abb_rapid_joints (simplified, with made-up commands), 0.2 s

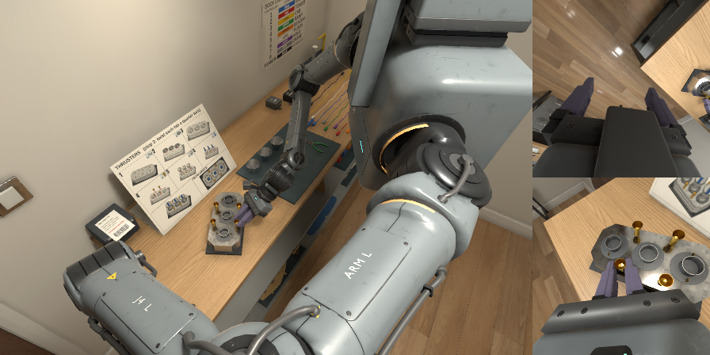R joints 32 40 -102 103 28 -38 -130, 380 -57 72, 64 39 -67, 52 -85 1, 18. L joints 106 54 -127 98 -65 6 132, 481 374 270, 0 0 -100, 0 -100 0, 94. Torso joints 768. Base. Camera 249 529 951, 5 -67 -74, -100 -7 0
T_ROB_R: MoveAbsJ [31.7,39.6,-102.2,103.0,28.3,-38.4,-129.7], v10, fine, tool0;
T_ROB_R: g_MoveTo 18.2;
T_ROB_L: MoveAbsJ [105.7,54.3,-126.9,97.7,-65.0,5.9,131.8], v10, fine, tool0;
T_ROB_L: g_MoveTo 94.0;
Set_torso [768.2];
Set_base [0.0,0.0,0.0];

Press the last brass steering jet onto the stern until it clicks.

T_ROB_R: MoveAbsJ [31.2,39.2,-102.5,101.9,28.1,-38.1,-129.4], v50, fine, tool0;
T_ROB_R: g_MoveTo 0.0;
T_ROB_L: MoveAbsJ [105.7,54.4,-126.9,97.8,-65.1,5.8,131.8], v10, fine, tool0;
Set_base [0.2,0.2,0.0];
